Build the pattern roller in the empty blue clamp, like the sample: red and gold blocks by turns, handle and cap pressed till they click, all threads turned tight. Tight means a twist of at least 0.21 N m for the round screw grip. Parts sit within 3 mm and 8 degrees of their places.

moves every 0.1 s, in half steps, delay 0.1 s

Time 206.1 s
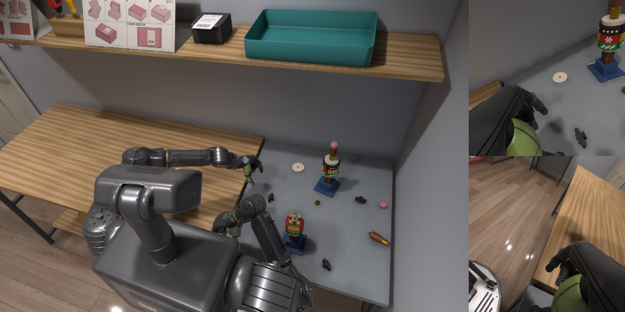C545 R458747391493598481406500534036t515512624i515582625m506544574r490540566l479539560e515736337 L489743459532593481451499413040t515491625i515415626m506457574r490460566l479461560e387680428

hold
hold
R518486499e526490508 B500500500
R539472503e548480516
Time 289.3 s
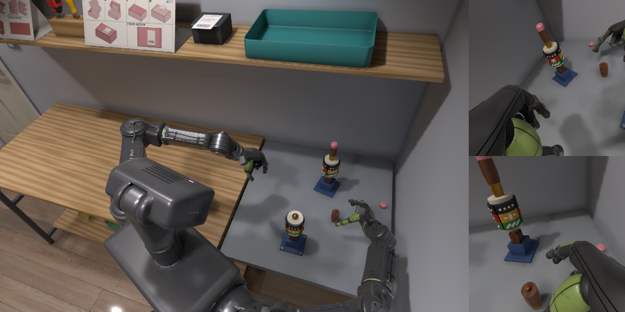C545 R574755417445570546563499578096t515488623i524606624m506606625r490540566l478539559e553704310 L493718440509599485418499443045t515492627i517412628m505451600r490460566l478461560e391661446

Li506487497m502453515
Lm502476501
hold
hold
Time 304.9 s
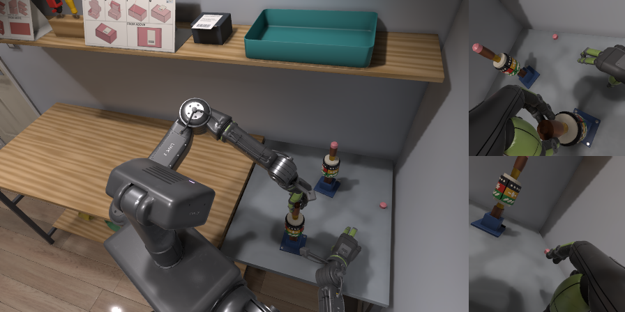C545 R565760389521586547559450563096t515488623i524606624m506606625r490540566l479539559e529727274 L522715399476596489414473457024t515470624i524432626m505431625r490459557l479459552e449636431

L496498498500604500500r499499499l500499499
L496498498500602500500
L496498500500600500500t501479493i498513496m501508497r500499499l500499499
L496498500500602500500t501484495i499511497m501506498r500499499e502568515
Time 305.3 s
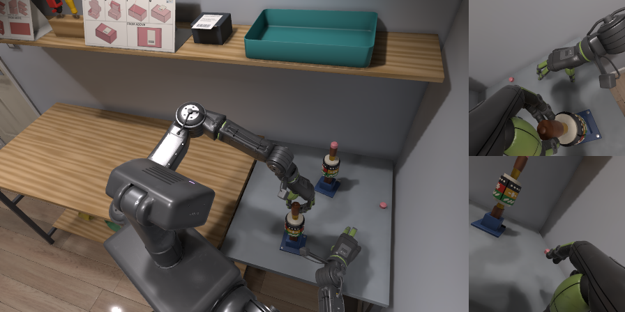C545 R565760389521586547559450563096t515488623i524606624m506606625r490540566l479539559e529727274 L522715399475596508408473529024t515471624i524432626m506431625r490458556l478458551e445645436

L496498500501604502500
L496498500501606502500t501480494i498512497m500508498
L496498500500608500500t501483495i497511497m500507498r500499500
L496498500500610500500t501480494i497512497m500508498
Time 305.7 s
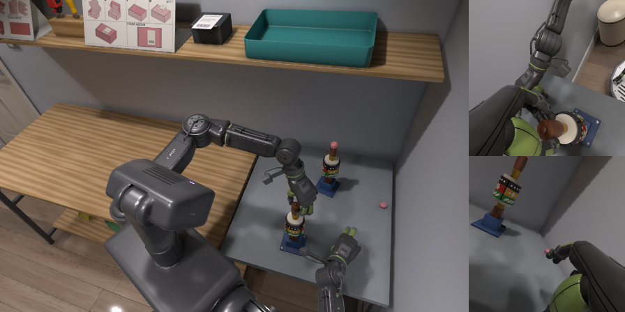C545 R565760388521586547559450563096t515488623i524606624m506606625r490540566l479539559e529728274 L522715400487597522455474586024t515471624i525432626m506431625r490457556l478458551e449657436

L496498500503610501500t501478492i497514496m500509497e545514470
L496498500503610501500t502477492m500510497
L496498500502610499500
L496498500502610499500e544494464
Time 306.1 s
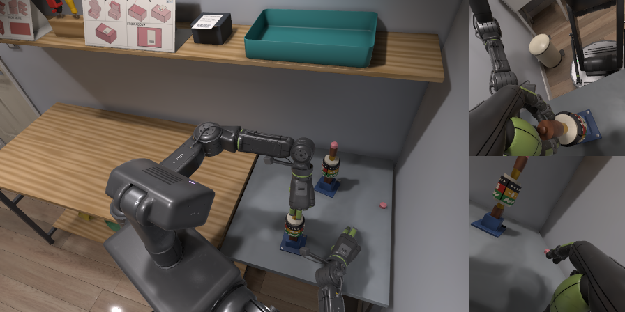C545 R565760389521586547559450563096t515488623i524606624m506606625r490540566l479539559e529727274 L522715400508597523532475592024t515470624i524432626m506431625r490457556l478458551e458660429

L497498502503610501500
L497498502503612501500e533484465
L498498501503610498500
L498498501503602498500
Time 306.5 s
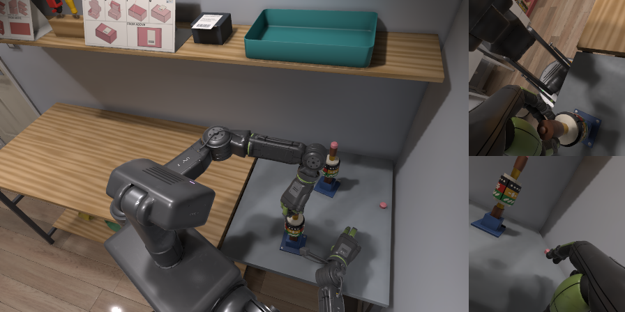C545 R565760389521586547559450563096t515488623i524606624m506606625r490540566l479539559e529728274 L523715400523597509588476540024t515471624i524432626m506431625r490457556l478458551e465658423

L498498501502590499500e513488486
L498498501502560499500
L499498498503526498500t500477492m500509497
L498498497503508498500
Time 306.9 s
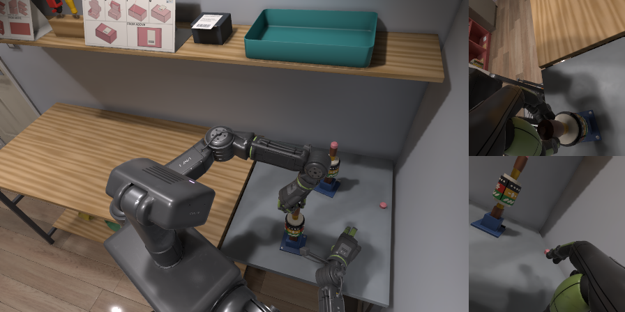C545 R565760389521586547559450563096t515488623i524606624m506606625r490540566l479539559e529727274 L523715399524597498597476498024t515471624i524432626m506431625r490457556l478458551e466656421

hold
L499498498502500499500t500478492i498514496
Lt500489497i499507499m500504499
L497498499501498497500t500501500i500499500m500499500
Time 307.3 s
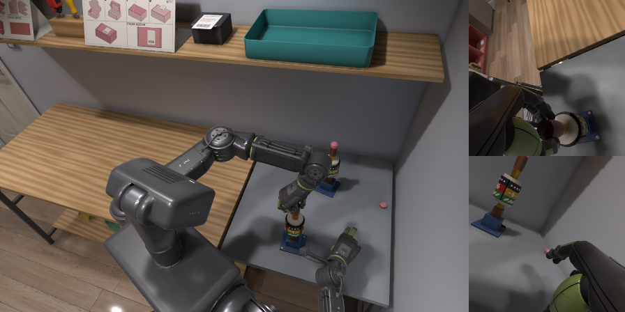C545 R565760389521586547559450563096t515488623i524606624m506606625r490540566l479539559e529727274 L523715399524597499597476497024t515471624i524432626m506431625r490457556l478458551e467656421

L498498497501478497500t500502500i500498500m500498500
L498498497502446499500t500504500i500496500m500496500
L499498498502418499500e492504507
L498498501501400497500m500499500
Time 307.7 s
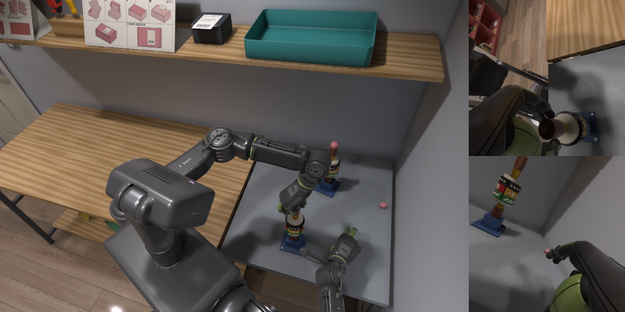C545 R565760388521585547559450563096t515488623i524606624m506606625r490540566l479539559e529728274 L523715399523597508592475531032t515475624i524428626m506427625r490457556l478458551e466657422

L497498499499390498500m500502500
L497498499500388500500e470504529
L497498499500388500500t500502500r500501501l500501501
L499496498500388500500i499501499r500500503l500500503
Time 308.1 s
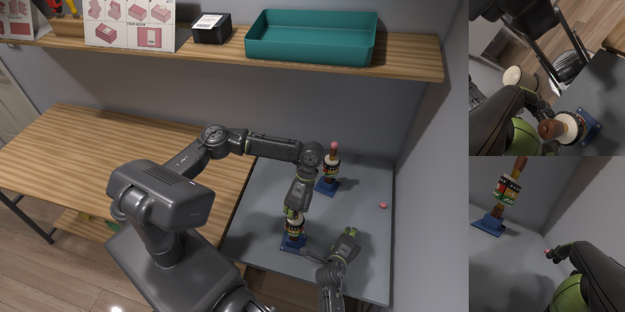C545 R565760389521585547559450563096t515488623i524606624m506606625r490540566l479539559e529727274 L523715400510597524540474588032t515476624i524428626m506429625r490457556l478458551e460658428

L497500499500388500500t500502500r500500503e457494534
L498498501499388498500r500500503l500500501
L498496501499388498500l500500502e454472529
L498498501500388500500r500500502
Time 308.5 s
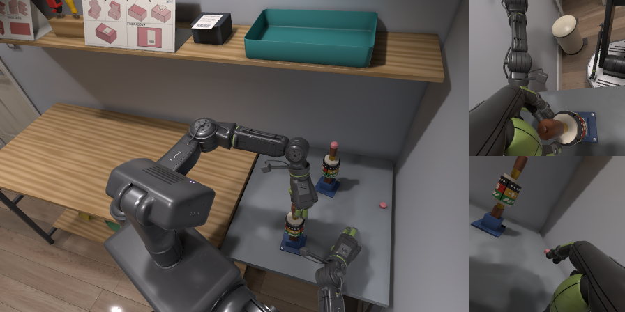C545 R565760389521586547559450563096t515488623i524606624m506606625r490540566l479539559e529727274 L522715400488596524461473588034t515477624i524428625m506429625r490457560l478458554e450655435

L499496503500390500500r500500502l500500501
L500498500499394498500r500501501l500501501e479448503
L498498501499398498500r500501501
L498496501500400500500e500442484
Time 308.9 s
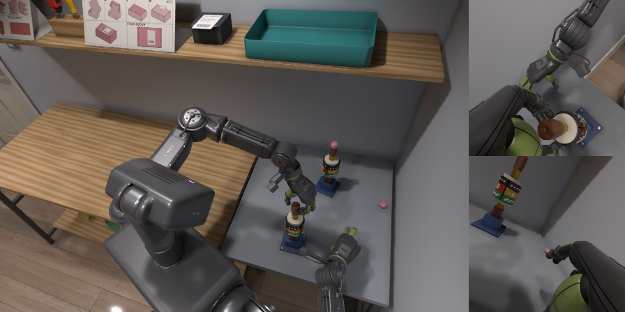C545 R565760389521586547559450563096t515488623i524606624m506606625r490540566l479539559e529727274 L522716400475596510410473534034t515478624i524428625m506429625r490458562l478459556e446644436

L498498501500400500500r500501501l501501501
L497498499500400500500e516452472
L496498500499398498500r500501501
L497498502499394498500l501501501e529462463
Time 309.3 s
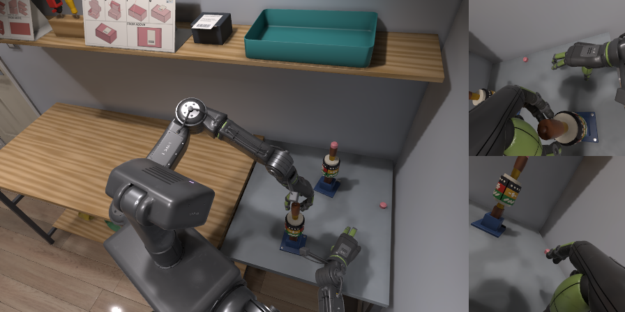C545 R565760389521586547559450563096t515488623i524606624m506606625r490540566l479539559e529727274 L522715399475596491411473463034t515478624i524428625m506429625r490459563l478460556e448634430

L497498502498388501500e536480463
L496496500500386500500
L496498500500388500500
L496498500500388500500e543498462
